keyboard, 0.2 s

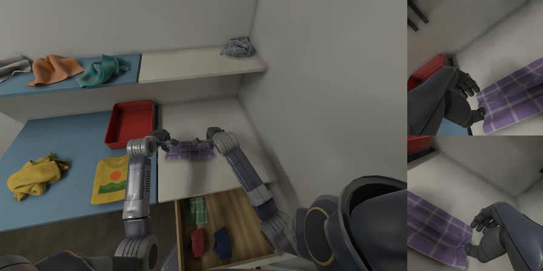R 28 614 430, -13 98 12, -7 -13 99, 32, tips 15 24 124, 21 70 125, 4 70 125, -12 71 122, -28 72 109. L -174 614 418, 13 98 13, 7 13 -99, 31, tips 15 -24 124, 21 -70 126, 4 -70 125, -12 -71 122, -28 -72 109. Base. Head -10 52. Camera 1441, 0 79 61, 100 0 0

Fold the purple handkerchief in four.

R> d1 r3 s2 k5 L> d1 r2 s2 k4
